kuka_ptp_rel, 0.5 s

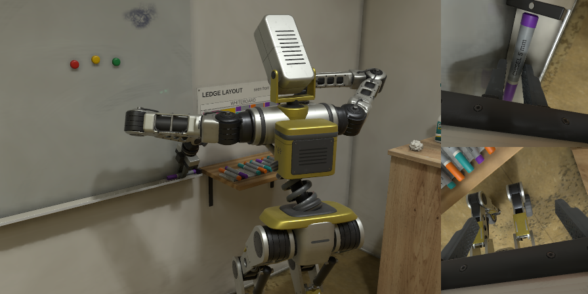R joints 119 47 -93 134 -64 89 -94, 280 -140 184, 0 0 -100, 0 -100 0, 110. L joints 102 71 -123 128 47 -68 1, 420 320 15, 47 19 -86, -80 -32 -50, 23. Torso joints 249. Base. Camera -1252 564 608, 93 -23 -28, -24 -97 -1

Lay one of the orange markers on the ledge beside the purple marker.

L: PTP_REL {A1 2.91, A2 -8.94, A3 7.02, A4 2.96, A5 12.43, A6 -13.00, A7 12.60}
